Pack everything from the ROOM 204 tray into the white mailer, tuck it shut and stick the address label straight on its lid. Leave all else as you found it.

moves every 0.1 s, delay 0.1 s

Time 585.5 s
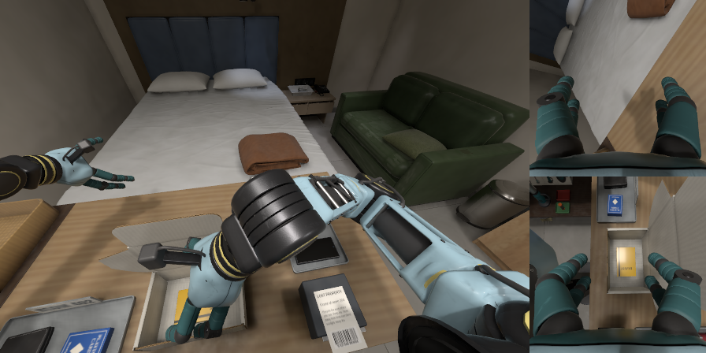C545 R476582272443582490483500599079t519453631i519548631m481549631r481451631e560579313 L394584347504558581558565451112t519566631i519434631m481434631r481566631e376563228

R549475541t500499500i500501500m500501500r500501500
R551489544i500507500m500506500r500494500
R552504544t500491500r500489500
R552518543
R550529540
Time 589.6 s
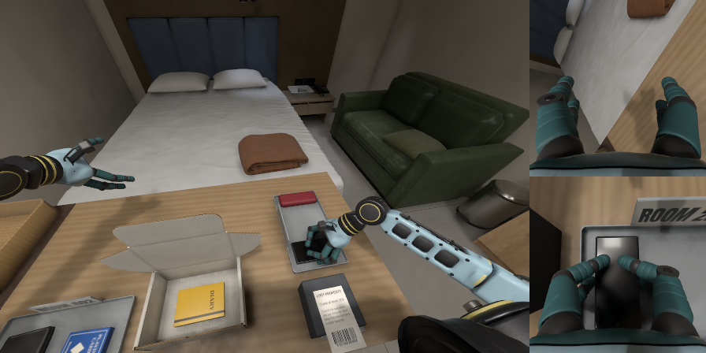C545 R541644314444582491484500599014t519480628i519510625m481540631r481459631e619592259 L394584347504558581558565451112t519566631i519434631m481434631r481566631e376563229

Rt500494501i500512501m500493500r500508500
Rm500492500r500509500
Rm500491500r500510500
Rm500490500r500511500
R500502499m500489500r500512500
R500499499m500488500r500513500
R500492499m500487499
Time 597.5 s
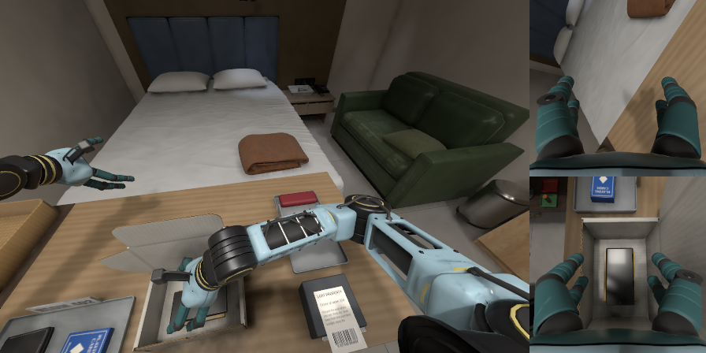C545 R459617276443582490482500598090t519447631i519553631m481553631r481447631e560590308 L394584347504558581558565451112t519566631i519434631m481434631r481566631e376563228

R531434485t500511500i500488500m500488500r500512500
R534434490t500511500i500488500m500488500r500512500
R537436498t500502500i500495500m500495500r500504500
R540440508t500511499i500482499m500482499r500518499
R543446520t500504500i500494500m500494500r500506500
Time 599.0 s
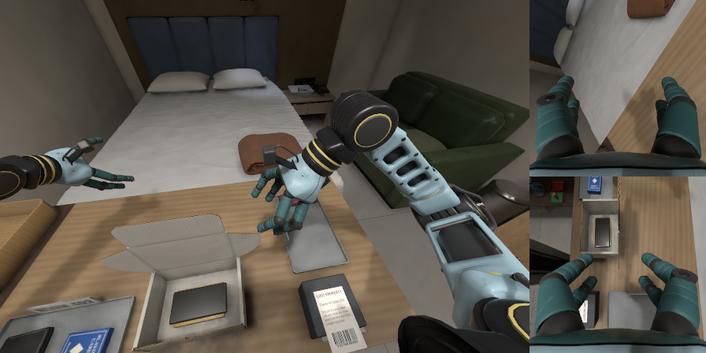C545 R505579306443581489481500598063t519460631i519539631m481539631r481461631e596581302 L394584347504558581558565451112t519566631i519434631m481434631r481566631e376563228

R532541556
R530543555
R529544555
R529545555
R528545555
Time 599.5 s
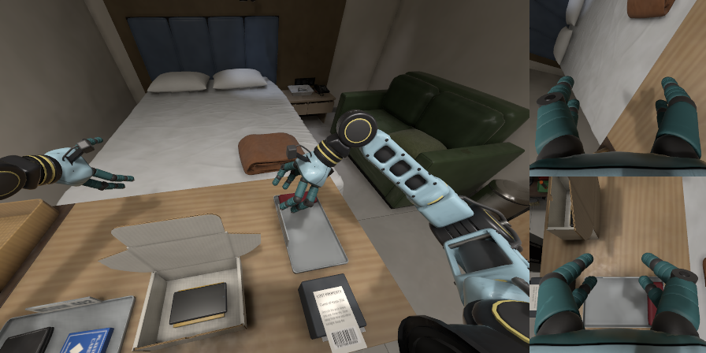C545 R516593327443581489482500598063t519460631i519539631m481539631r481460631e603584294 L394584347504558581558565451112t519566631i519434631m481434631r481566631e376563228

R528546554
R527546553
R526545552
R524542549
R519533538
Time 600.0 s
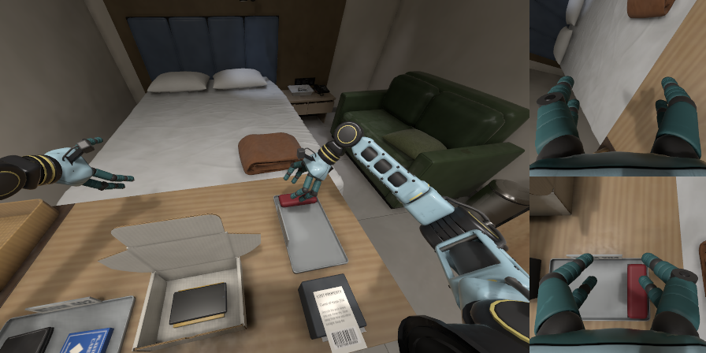C545 R528613351443581489482501598063t519460631i519539631m481539631r481460631e600588295 L394584347504558581558565451112t519566631i519434631m481434631r481566631e376563228

R513523525
R509515515
R506510510
R504506506
hold
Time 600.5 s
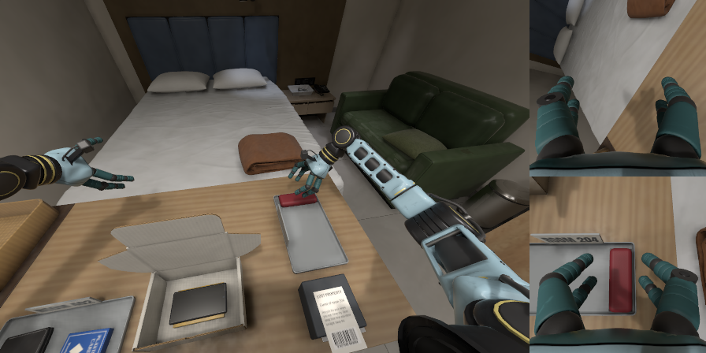C545 R533622362443582489482500598063t519460631i519539631m481539631r481460631e595588299 L394584347504558581558565451112t519566631i519434631m481434631r481566631e376562227

hold
hold
hold
R501509499500501500500
R501519500
R500531500
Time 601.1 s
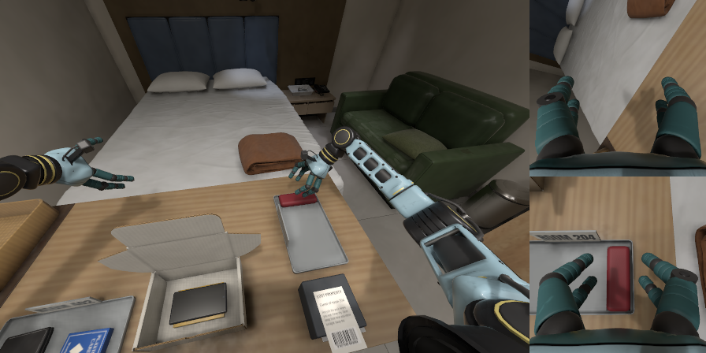C545 R534624364443582490483500598063t519460631i519539631m481539631r481460631e594588299 L394584347504558581558565451112t519566631i519434631m481434631r481566631e376562228

R500538500
R500537499
R500530499
R501520499
R500513498
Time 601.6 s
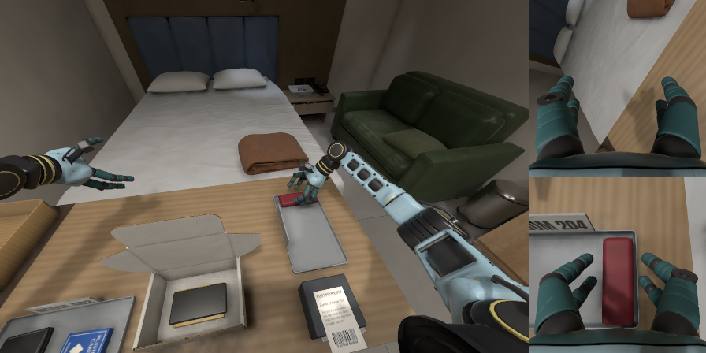C545 R533636364443582490483500599063t519460631i519539631m481539631r481460631e592592298 L394584347504558581558565451112t519566631i519434631m481434631r481566631e376562227

R500507499
R500503499
hold
Rt500506500i500494500m500494500r500506500
Rt500503500i500496500m500496500r500504500
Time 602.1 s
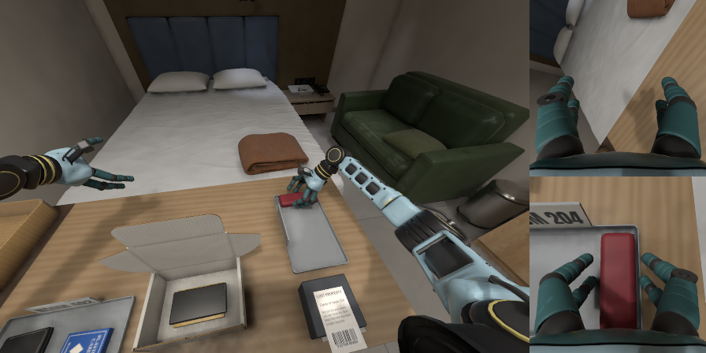C545 R533641364443582490483500599063t519460631i519539631m481539631r481460631e591594297 L394584347504558581558565451112t519566631i519434631m481434631r481566631e376562227

Rt500511499i500483498m500483498r500517498
Rt500505500i500495500m500495500r500505500
Rt500505500i500495500m500501500r500499500
Rt500504500i500493499m500490499r500509499
Rt500514497i500478494m500475494r500525494
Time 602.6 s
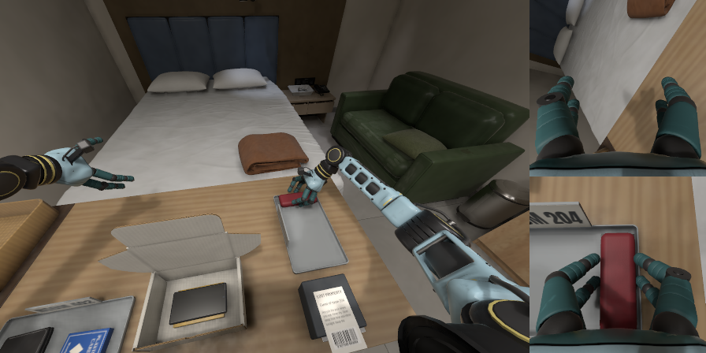C545 R533641364443582490483500599043t519469631i519529631m481535631r481466631e591594297 L394584347504558581558565451112t519566631i519434631m481434631r481566631e376563227

Rt500522493i500467487m500462487r500537487
Rt500515495i500477491m500466489r500533489
Rt500489503i500518505m500494500r500504500
Rm500493500
R501497499m500492500r500505500
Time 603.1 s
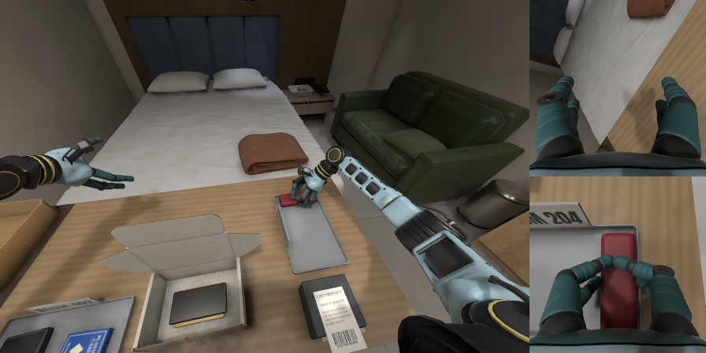C545 R533641364443582490483500599004t519485627i519505624m481534631r481468631e591594297 L394584347504558581558565451112t519566631i519434631m481434631r481566631e376562227

R501493499m500490499r500507500
R501483499m500489499r500508500
R501473499m500488498r500510499
R500462499m500488498r500511498
R500457499m500487498r500512498
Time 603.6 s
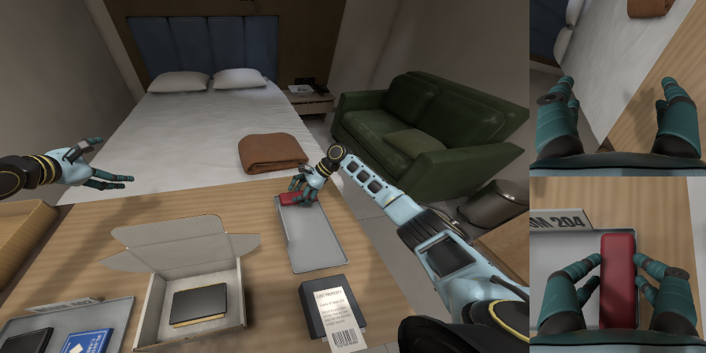C545 R533637364443582490483500599039t519472631i519528631m481533632r481466632e592593297 L394584347504558581558565451112t519566631i519434631m481434631r481566631e376562227

R500461499r500513498
R501469499m500486497r500514497
R501481499m500485497r500515497
Rm500484497r500516497
Rr500517496
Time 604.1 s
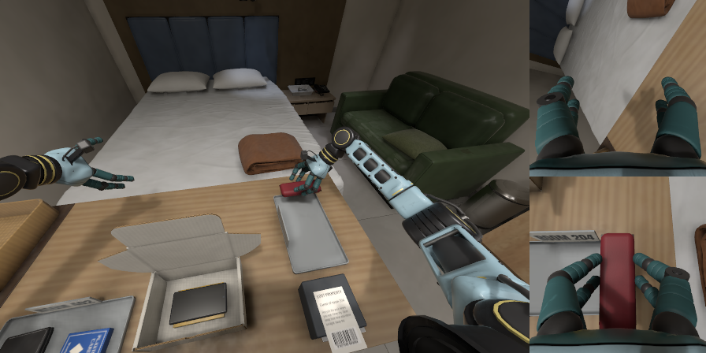C545 R534624364444582491483500599039t519472631i519528631m481533632r481466632e594589299 L394584347504558581558565451112t519566631i519434631m481434631r481566631e376562227

Rm500483496r500518496
Rm500482496r500519496
Rm500481495r500520496
R500498496
R499495492m500480495r500521495
R497488483m500479495r500522495e511497494
R495480473r500523494
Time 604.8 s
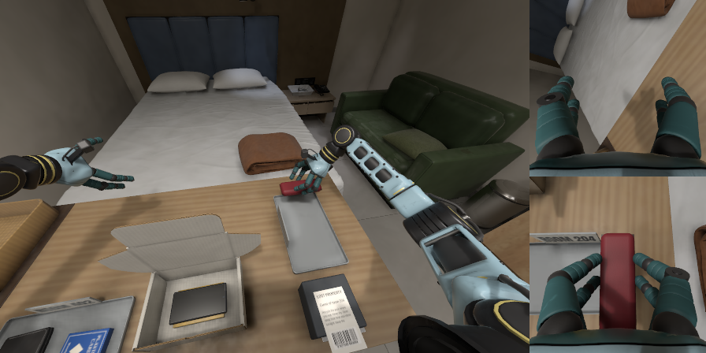C545 R533622363443582490483500599039t519472631i519528631m481532631r481467632e594589299 L394584347504558581558565451112t519566631i519434631m481434631r481566631e376562227

R492472461m500478494r500524494
R490465451m500477494
R488461444m500476493r500525493
R486458441m500475493r500526493
R485458440r500527493
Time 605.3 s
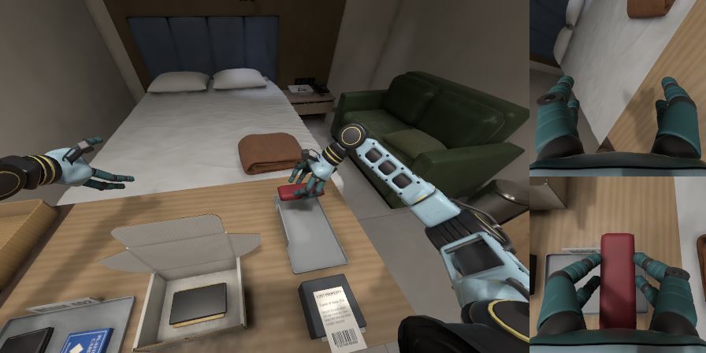C545 R530611348444582491484499599040t519472631i519528631m481532631r481467632e603587293 L394584347504558581558565451112t519566631i519434631m481434631r481566631e376562227

R484458441m500474493
R482458441r500528492
R481459441m500473492r500529491
R479459441m500472492r500530491
R476460442
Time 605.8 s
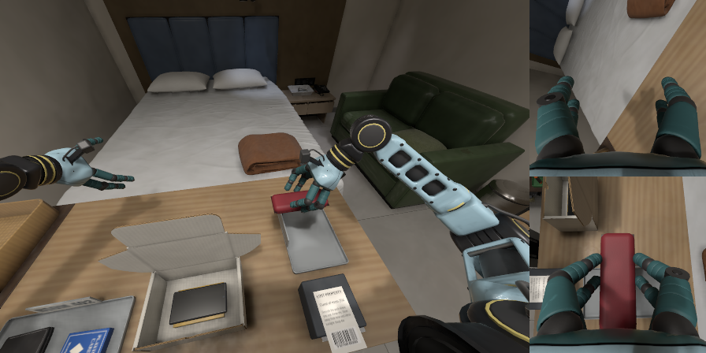C545 R523594325444582492484499599040t519472631i519528631m481532631r481467631e610582289 L394584347504558581558565451112t519566631i519434631m481434631r481566631e376563228

R472461443m500471491r500531490
R467462445m500470491r500532490
R461466448
R455470450m500469490r500533489
R450478452m500468490r500534489
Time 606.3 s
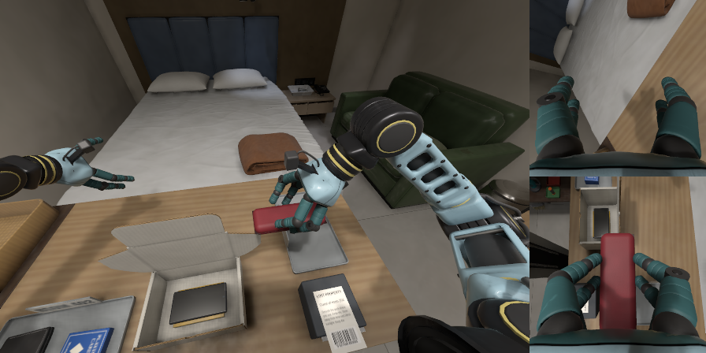C545 R511579303444582491484500599040t519472631i519528631m481532631r481467631e602579298 L394584347504558581558565451112t519566631i519434631m481434631r481566631e376563228

R446488453
R444501455500499501500m500467489r500535488
R443513458m500466489r500536488
R445525462m500466488r500536487
R448535467m500465488r500537487
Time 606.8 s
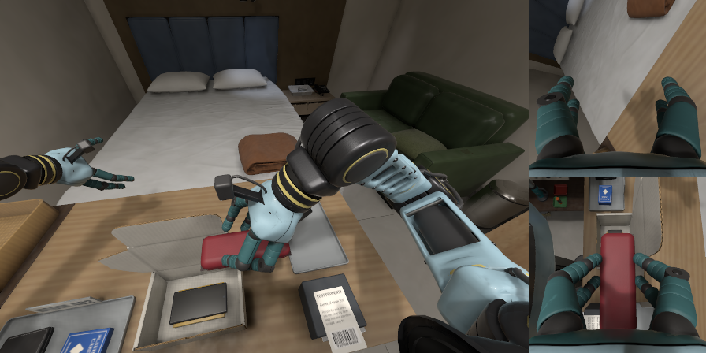C545 R490575285444582491483500599040t519472631i519528631m481532631r481468631e578574312 L394584347504558581558565451112t519566631i519434631m481434631r481566631e376563228

R452544474m500464487
R456551482r500538486
R460557490m500463486
R464561497m500462486r500539485
R468564502r500540485
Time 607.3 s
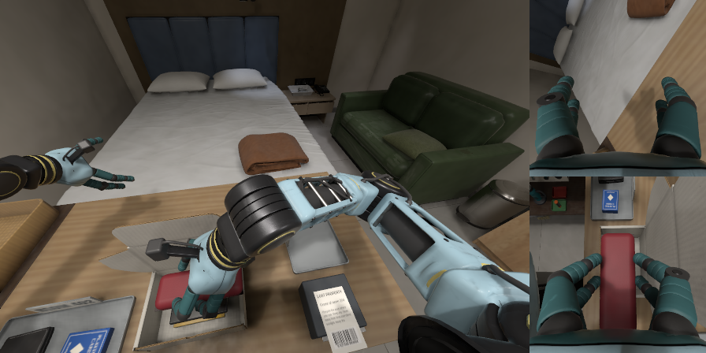C545 R470593275444582490483500599040t519472631i519528631m481532631r481468631e562580313 L394584347504558581558565451112t519566631i519434631m481434631r481566631e376563228

R473567506m500461485r500540484
R479567506r500541484
R486565505m500460484e504524487
R493557503r500542483e505519489
R497545501m500459484
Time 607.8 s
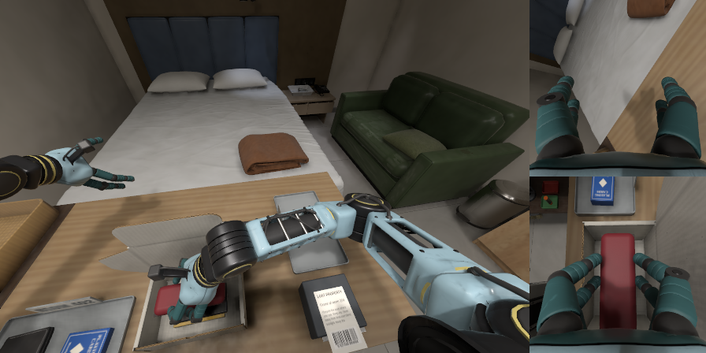C545 R459617277444582490483500598040t519472631i519528631m481532631r481468631e560591308 L394584347504558581558565451112t519566631i519434631m481434631r481566631e376563228

R500533500m500458483
R501524500
R501516500t500486500i500513500m500469490r500531490
R501509500t500483500i500517500m500474493r500525493
Rt500486500i500515500m500477494r500523494
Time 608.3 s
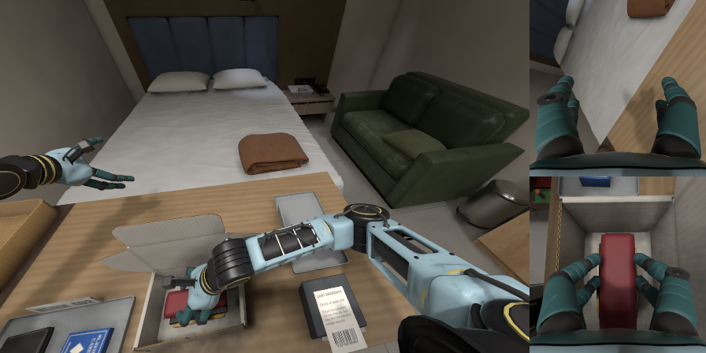C545 R457634277443582490483500598045t519469631i519530631m481532631r481468631e561596305 L394584347504558581558565451112t519566631i519434631m481434631r481566631e376563228

Rm500479495r500521495
Rm500481495r500519495
Rm500483496r500517496
Rm500486497r500515497
Rm500488497r500512497
Rm500490498r500510498
Rm500492498r500508498
Rm500495499r500506499
Rm500497499r500503499
Rm500499500r500501500
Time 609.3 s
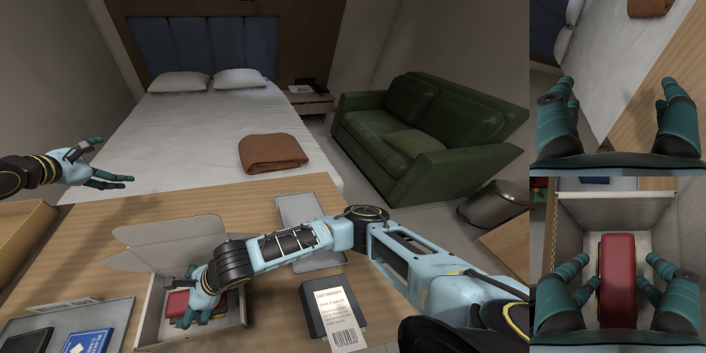C545 R457635277443582490483500599074t519455631i519545631m481534631r481466631e561596305 L394584347504558581558565451112t519566631i519434631m481434631r481566631e376563228

Rm500501500r500499500
Rm500503500r500497500
Rm500504500r500495500
Rm500507500r500493500
Rm500508500r500492500
Rm500507500r500493500
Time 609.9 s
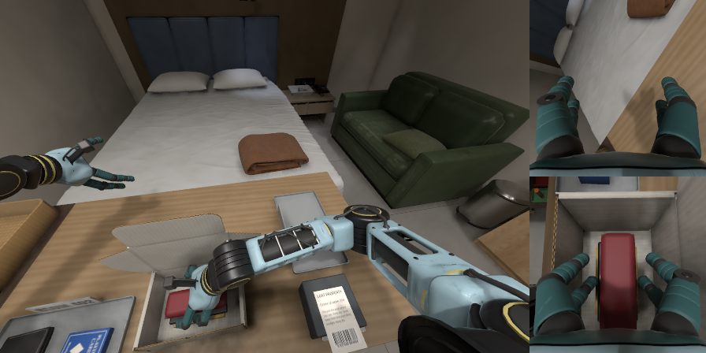C545 R457635277443582490483500599074t519455631i519545631m481540631r481460631e561596305 L394584347504558581558565451112t519566631i519434631m481434631r481566631e376563228

hold
R501497499
R501491499
R501482499
R501472499
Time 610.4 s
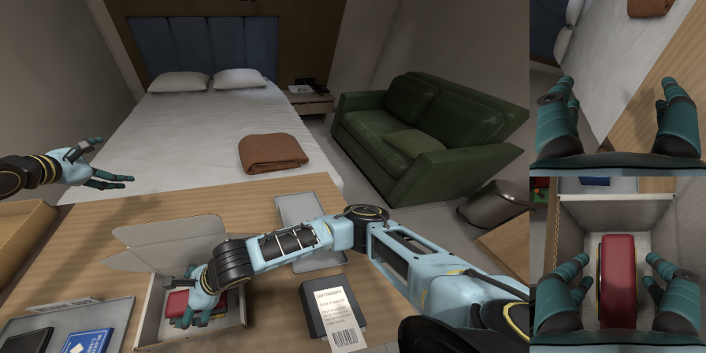C545 R457633277443582490483500599074t519455631i519545631m481545631r481455631e561596305 L394584347504558581558565451112t519566631i519434631m481434631r481566631e376563228

R501471499
hold
R501490499
hold
hold
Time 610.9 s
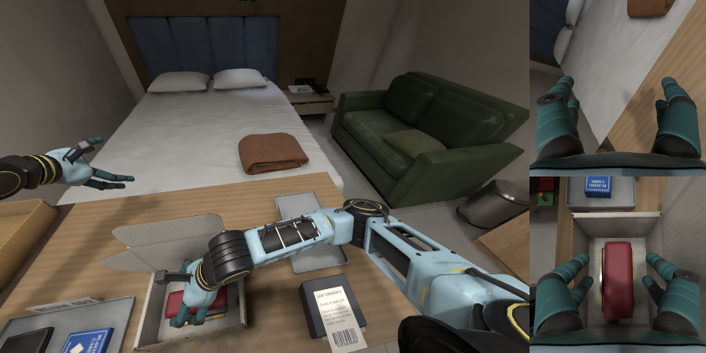C545 R457625277443582490483500599074t519455631i519545631m481545631r481455631e560593307 L394584347504558581558565451112t519566631i519434631m481434631r481566631e376563228

hold
R502487499
R503473498
R508455494500500501500e498482511
R514444490499500503500t500506500i500494500m500494500r500506500
R521438488499500504500t500512500i500488500m500488500r500512500
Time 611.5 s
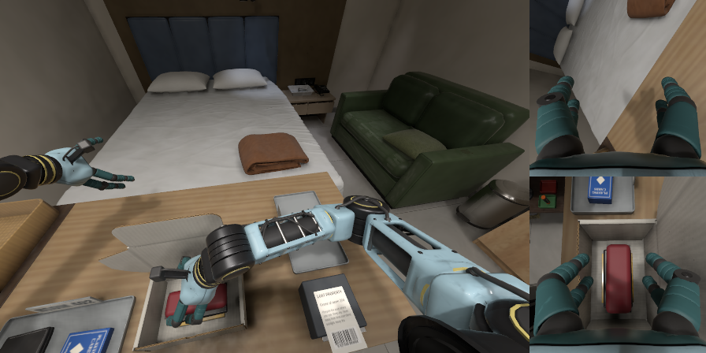C545 R458618277443582490483500599074t519455631i519545631m481545631r481455631e559591308 L394584347504558581558565451112t519566631i519434631m481434631r481566631e376563228

R526436489499500505500t500512500i500488500m500488500r500512500
R529435494499500505500t500512500i500488500m500488500r500512500
R530436500499500505500t500512500i500488500m500488500r500512500
R532438508499500505500t500512500i500488500m500488500r500512500
R534441516499500505500t500512500i500488500m500488500r500512500
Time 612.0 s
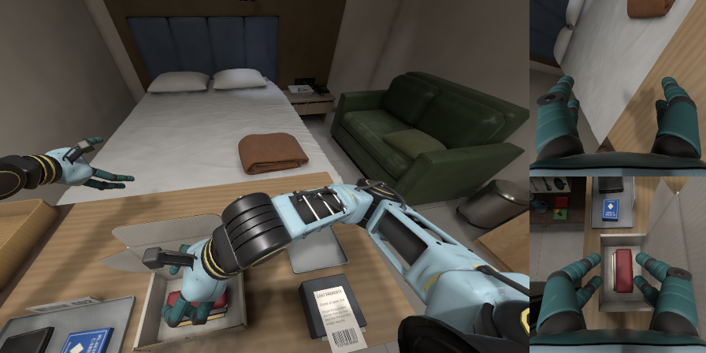C545 R467592274438578489483500599041t519472631i519530631m481530631r481470631e563582312 L394584347504558581558565451112t519566631i519434631m481434631r481566631e376563228

R538447524499500505500t500505500i500494500m500493500r500507500
R543456531499500505500t500504500i500494500m500495500r500505500
R547471538499500506500t500502499i500496499m500497499r500503499
R550487544499500506500t500508497i500488496m500489496r500511496
R550506545499500505500t500502499i500496499m500496499r500504499
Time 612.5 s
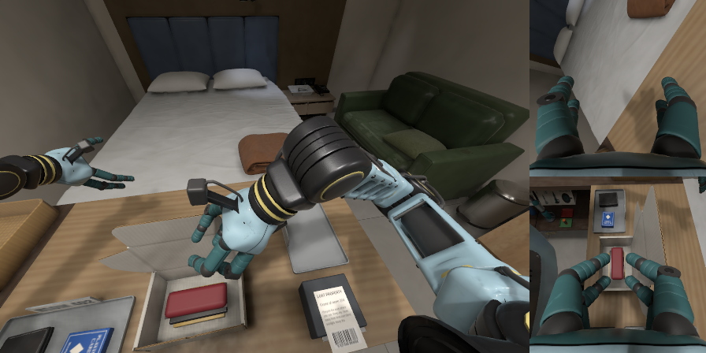C545 R481573282433573489483500599019t519483631i519518631m481519631r481481631e578577312 L394584347504558581558565451112t519566631i519434631m481434631r481566631e376563228

R549521544499501505500t500506499i500490497m500490497r500510497
R548535538500501504500t500499501i500500501m500501501r500499501
R547543531500501504500t500496502i500505502m500504502r500496502
R544547522500500503500
R539544516500500503500t500497501
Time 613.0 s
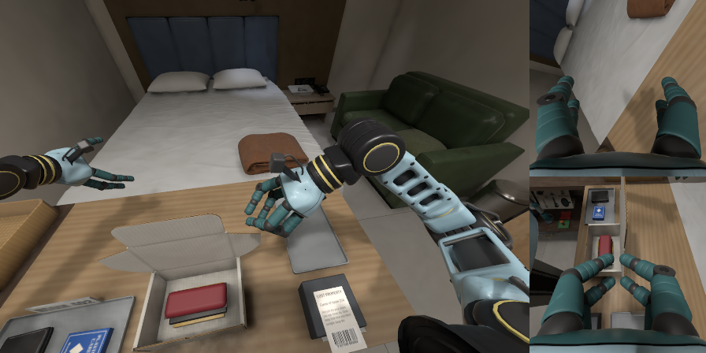C545 R501579301426567488484500599008t519487630i519511630m481512630r481488630e604585293 L394584347504558581558565451112t519566631i519434631m481434631r481566631e376563228

R529534509
R519523505
hold
hold
hold
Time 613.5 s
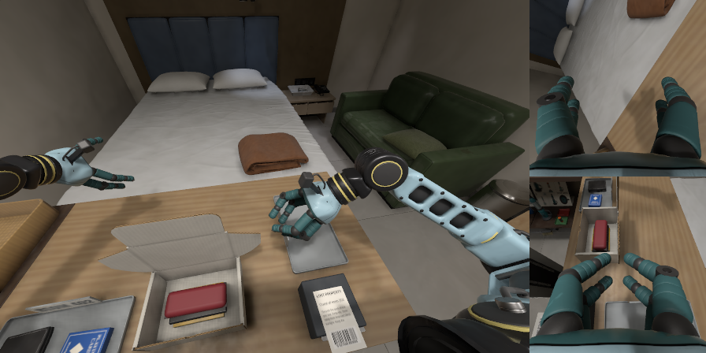C545 R512592306424564488484500599016t519484631i519516631m481515631r481484631e616584278 L394584347504558581558565451112t519566631i519434631m481434631r481566631e376563228

R501500499
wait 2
R501500499
Re502495498 L501496499e500497501
R501501499e502491496 L501492499e500493501
Re503487494 L501486499e500488501
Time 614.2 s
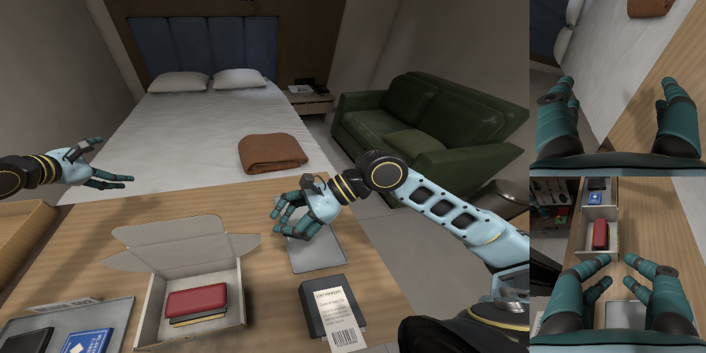C545 R513593306425565488484500599016t519484631i519516631m481515631r481484631e617583277 L394584347504558581558565451112t519566631i519434631m481434631r481566631e376563228

Re502485493 L500483499e500484501
Re502483493 L500479499e500480501
Re502480492 L500476499e500477501
Re502479492 L501474499e500475501
Re501478493 L501473499e500474501
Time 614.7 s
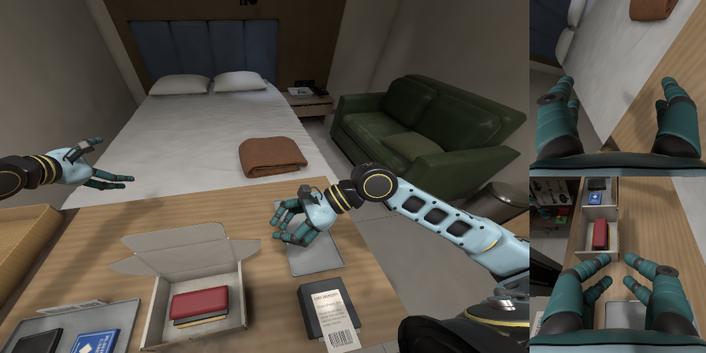C545 R513601306424564488484500599016t519484631i519516631m481515631r481484631e618585274 L394584347504558581558565451112t519566631i519434631m481434631r481566631e376564228

Re501479493 L501473499e500474501
Re500480494 L501474499e500475501
R501499499e500482495 L500476499e500477501
Re500485496 L500479499e500481501
Re500488497 L500483499e500485501
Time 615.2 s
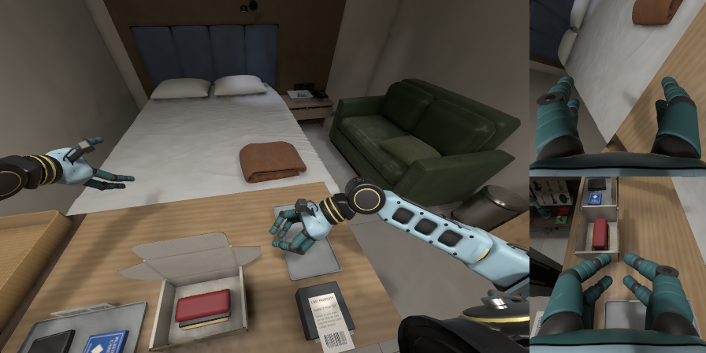C545 R513611306424564488484500599016t519484631i519516631m481515631r481484631e618587272 L394584347504558581558565451112t519566631i519434631m481434631r481566631e376564228

R500499499e499491497 L501488499e500489501
Re499496499 L501492499
hold
hold
hold
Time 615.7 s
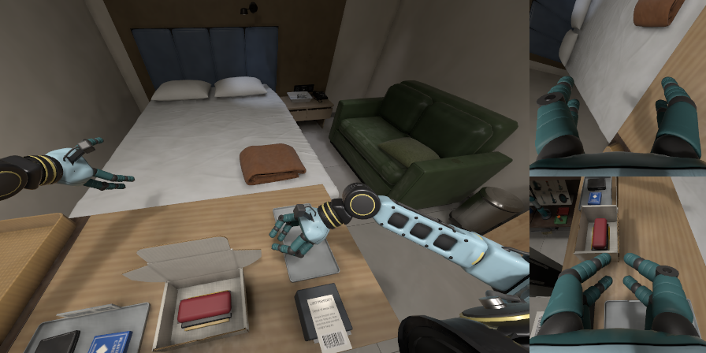C545 R512615306425565488484500599016t519484631i519516631m481515631r481484631e618587271 L394584347504558581558565451112t519566631i519434631m481434631r481566631e376563228

R501499499
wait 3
R501499500
R502499501 B498501500
R502499502 B497502500
R502499503 B497503500
R502499504 B496503500
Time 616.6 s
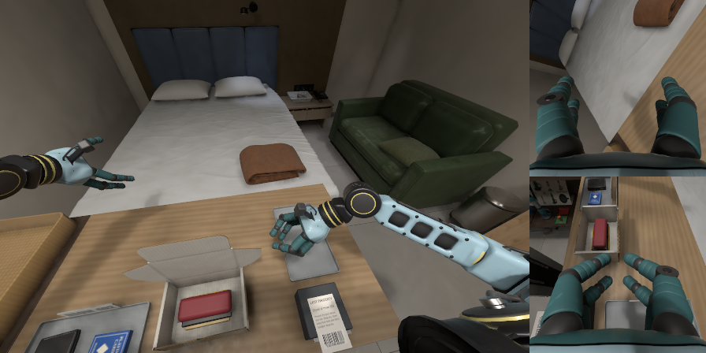C545 R513615306425565488484500599016t519484631i519516631m481515631r481484631e618587270 L394584347504558581558565451112t519566631i519434631m481434631r481566631e376563228

R503500506 L500500499 B495503500
R504500507 B494504500
R505500508 B493505500
R505499509 B493505500
R505499510 B492505500
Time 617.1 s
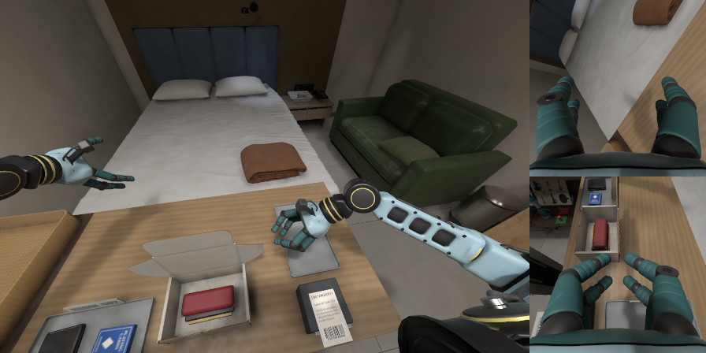C545 R514615309425564488484500599016t519484631i519516631m481515631r481484631e618587272 L394584347504558581558565451112t519566631i519434631m481434631r481566631e376563228

R506500512 B491506500
R507500512 B490507500
R507500513 B490507500
R507499514 B489507500
R508500515 B489508500
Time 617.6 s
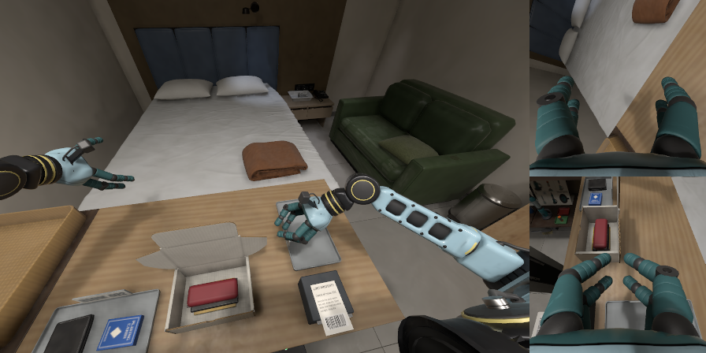C545 R517615315425565488484500599016t519484631i519516631m481515631r481484631e617588273 L394584347504558581558565451112t519566631i519434631m481434631r481566631e376563229

R508500515 B488509500
R508499516 B488509500
R508499517 B487509500
R509499518 B487509500
R509500519 B486509500
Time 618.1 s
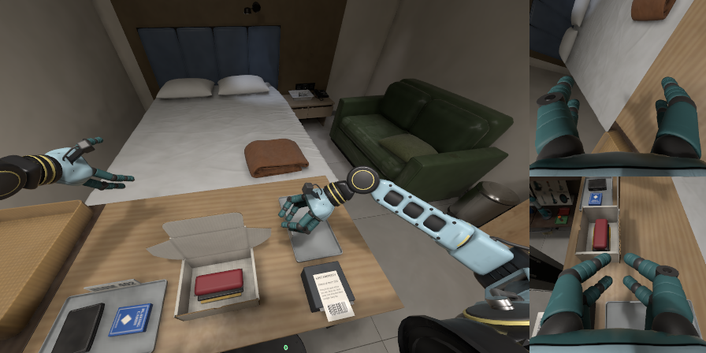C545 R520615322425565487484500599016t519484631i519516631m481515631r481484631e616589275 L394584347504558581558565451112t519566631i519434631m481434631r481566631e376563229

R509500519 B486509500
R510500519 B486510500
R510500519 B486510500
R509499520 B485510500
R509499520 B485510500
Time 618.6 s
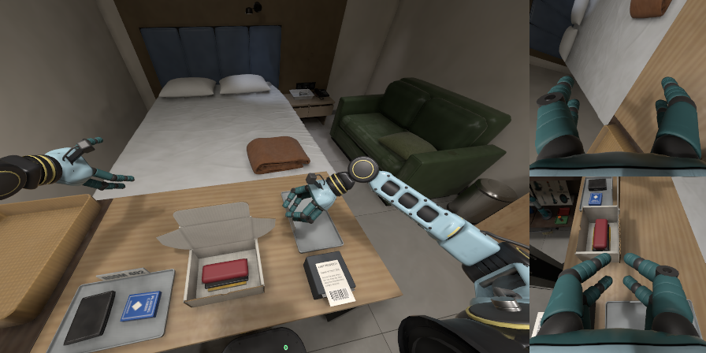C545 R523615330425564487484500599016t519484631i519516631m481515631r481484631e613590278 L394584347504558581558565451112t519566631i519434631m481434631r481566631e376563229

R510499520 B485510500
R510500520 B485510500
R510500520 B486510500
R509499519 B486510500
R509500519 B486510500
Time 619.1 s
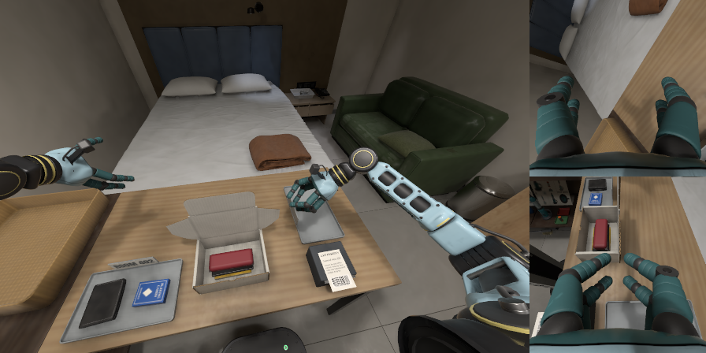C545 R527615339425564487484500599016t519484631i519516631m481515631r481484631e610591282 L394584347504558581558565451112t519566631i519434631m481434631r481566631e376563229

R509500519 B486510500
R509500518 B486509500
R509499518 B487509500
R509499518 B487509500
R509499518 B488509500
